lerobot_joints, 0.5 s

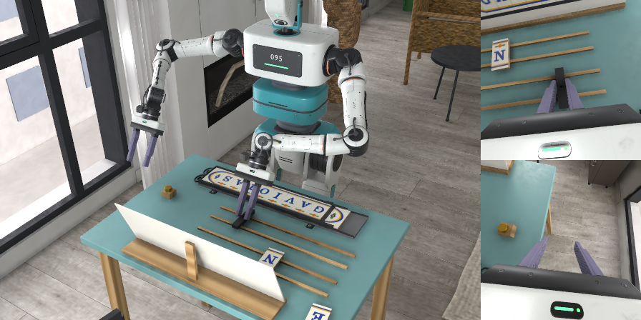R joints 41 76 -59 110 51 -51 43, 517 -401 79, 56 -1 -83, 0 -100 1, 70. L joints 54 28 -78 100 26 -77 71, 551 97 33, 56 -1 -83, -2 -100 0, 23. Torso joints 400. Base. Camera 1783 928 1168, -71 -48 -52, -54 84 -4
{"right_j1.pos": 41.0, "right_j2.pos": 76.3, "right_j3.pos": -59.1, "right_j4.pos": 109.9, "right_j5.pos": 51.1, "right_j6.pos": -50.7, "right_j7.pos": 42.7, "right_grip.pos": 55, "left_j1.pos": 54.0, "left_j2.pos": 28.5, "left_j3.pos": -77.9, "left_j4.pos": 100.1, "left_j5.pos": 26.0, "left_j6.pos": -77.0, "left_j7.pos": 71.1, "left_grip.pos": 18, "t1.pos": 399.9, "forward.pos": 0.0, "left.pos": 0.0, "turn_left.pos": 0.0}

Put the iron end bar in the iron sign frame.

{"right_j1.pos": 41.0, "right_j2.pos": 76.4, "right_j3.pos": -59.1, "right_j4.pos": 110.0, "right_j5.pos": 51.0, "right_j6.pos": -50.8, "right_j7.pos": 42.8, "right_grip.pos": 55, "left_j1.pos": 55.1, "left_j2.pos": 32.6, "left_j3.pos": -75.8, "left_j4.pos": 106.2, "left_j5.pos": 28.6, "left_j6.pos": -80.1, "left_j7.pos": 70.3, "left_grip.pos": 11, "t1.pos": 400.0, "forward.pos": 0.0, "left.pos": -0.1, "turn_left.pos": 0.0}
